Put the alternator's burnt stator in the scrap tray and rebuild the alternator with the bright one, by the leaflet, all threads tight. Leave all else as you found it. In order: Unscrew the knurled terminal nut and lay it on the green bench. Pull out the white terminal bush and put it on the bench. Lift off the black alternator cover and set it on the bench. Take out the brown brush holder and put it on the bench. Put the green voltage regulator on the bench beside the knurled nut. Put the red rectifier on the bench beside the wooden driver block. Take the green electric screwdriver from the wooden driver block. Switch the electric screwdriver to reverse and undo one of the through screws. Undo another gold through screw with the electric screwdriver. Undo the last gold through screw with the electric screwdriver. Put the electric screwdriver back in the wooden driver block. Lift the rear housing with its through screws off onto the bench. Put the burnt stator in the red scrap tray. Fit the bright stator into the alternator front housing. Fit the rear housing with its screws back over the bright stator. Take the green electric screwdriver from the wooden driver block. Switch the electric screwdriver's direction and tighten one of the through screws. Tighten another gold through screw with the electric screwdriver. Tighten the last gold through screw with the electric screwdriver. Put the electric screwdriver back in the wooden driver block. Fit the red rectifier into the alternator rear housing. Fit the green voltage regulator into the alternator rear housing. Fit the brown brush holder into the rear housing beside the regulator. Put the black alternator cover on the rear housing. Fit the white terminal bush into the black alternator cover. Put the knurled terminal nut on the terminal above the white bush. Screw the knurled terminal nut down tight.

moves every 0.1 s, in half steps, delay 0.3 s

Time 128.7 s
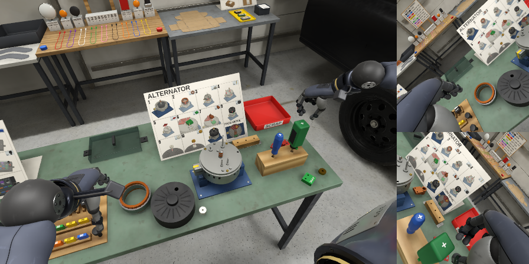C545 R589637401500600500438500578021t515528624i523565625m506565625r490541566l479539560e683584364 L438620314500600500518500402096t515512623i521394624m504394625r487393622l472396602e452582211

R486500487500536500500
R489500491500530500500
R494500493500516500500
hold
hold
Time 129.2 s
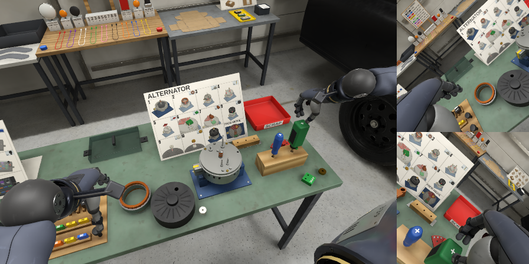C545 R585637398500600500468500595021t515528624i523565625m506565625r490541566l479539560e674584372 L438620314500600500518500402096t515512623i521394624m504394625r487393622l472396602e452582211

hold
hold
Ri500501500
Rt500496501i500507502m500503501r500499501
Rt499484503i500520503m500513503r500496511l500499504
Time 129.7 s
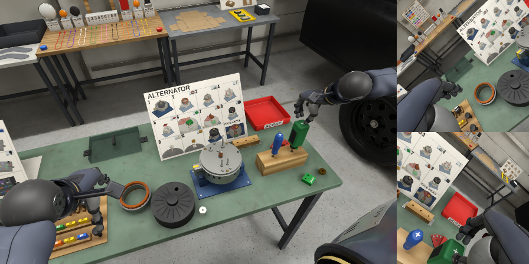C545 R585637397500600500472500596021t515528624i523565625m506565625r490541566l479539560e673584372 L438620314500600500518500402096t515512623i521394624m504394625r487393622l472396602e452582211

Rt500470501i499528501m499525503r498512540l500501526
Rt500466498i498532497m498530501r495546553l497524546
Rt501475496i498522496m498528497r497565540l493560538
Rr499554514l493558517
Ri499503499r502523500l497536498
Rr501510498l500514495
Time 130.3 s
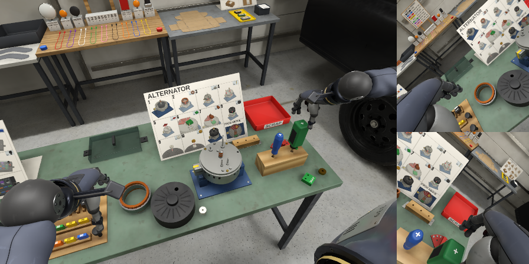C545 R585637397500600500472500596085t515496625i522600626m505593628r487565617l478549599e673584372 L438620314500600500518500402096t515512623i521394624m504394625r487393622l472396602e452582211

Rm500501500
Rl499505497
Rr500501500
hold
R500504500500502500500t500511501i500495501m500494500r500493500l500495503
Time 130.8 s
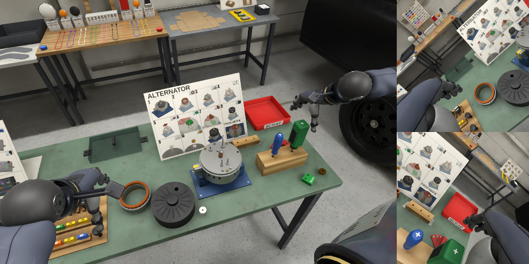C545 R585637397500600500472500596096t515488623i521606624m504606625r488607621l473602603e673584372 L438620314500600500518500402096t515512623i521394624m504394625r487393622l472396602e452582211

R501520502499502498500t500517501i500488501m500488500r500488500l500489505
R501534502499502498500t499515501i500487501m500488500r500488500l500489504
R501544502t499512500i500489500m500488500r500488500l500490503
R500548500i500490500m500489500r500489500l500496501
R502550499t500508500i500498500m500499500r500494500l500501500
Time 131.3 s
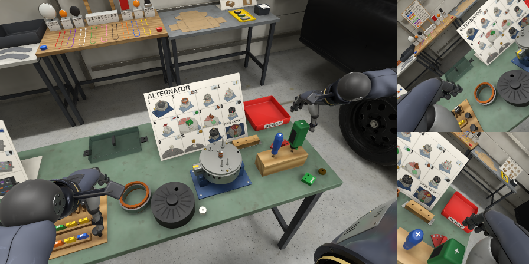C545 R585640397501600500473500596081t516501624i521596626m504598625r488598621l472594607e672586373 L438620313500600500518500402096t515512623i521394624m504394625r487393622l472396602e452582211

R502546499t500501500i500500499m500499500r500499500l500499500
R500540500t501504500i500498500m500499500r500498500l500499500
R499532498t501513499i500491500m500494500
R500516500t500498500i500497500m500496500
hold
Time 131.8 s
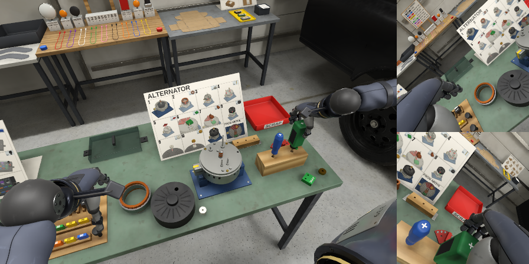C545 R585653397501600500473500596062t515511624i521588625m504589625r488587621l472587609e671590373 L438620314500600500518500402096t515512623i521394624m504394625r487393622l472396602e452582211

hold
hold
Rt500504500i500495500m500495500r500495500l500495500
hold
Ri500495500m500495500r500495500l500496500
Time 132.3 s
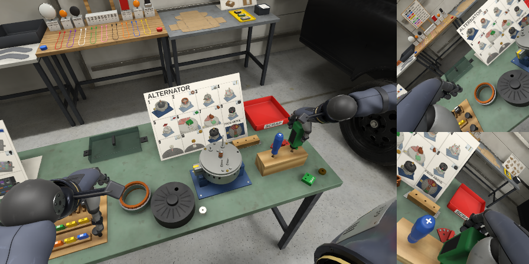C545 R585656397501600500473500596059t515510624i521584625m504585625r488585621l472587609e671591373 L438620314500600500518500402096t515512623i521394624m504394625r487393622l472396602e452582211

Rt500504500i500495500m500495500r500495500l500496500
Rt500504500i500495500m500495500r500495500l500495500
Rt500504500i500495500m500495500r500495500
Rt500504500i500495500m500495500r500495500l500496500
Rt500504500i500496500m500495500r500495500l500495500
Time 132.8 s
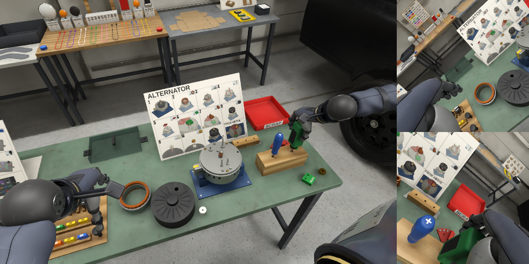C545 R585656397500600500473500596047t515515624i521577625m504577625r488578621l472580609e671591373 L438620314500600500518500402096t515512623i521394624m504394625r487393622l472396602e452582211

Rt500499500i500496500m500495500r500495500
Rt501510498i500496499m500498499r500496500l500495500
Rt502527493i500489497m500495498
Rt504542486i499482495m500492497
Rt504541485i499480494m500489496r500494498
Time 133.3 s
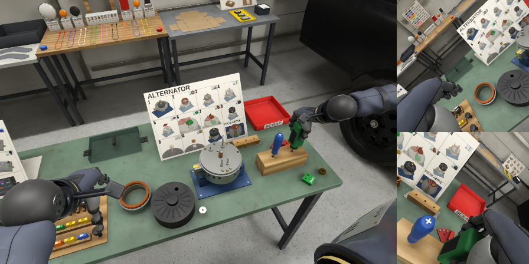C545 R585656397500600500473500596040t515516625i521571625m504571626r488570622l472573609e671591373 L438620314500600500518500402096t515512623i521394624m504394625r487393622l472396602e452582211

Rt503540484i499477493m500487496r500493498l500498500
Ri500476493m501486496
R500500500l500498500
hold
hold
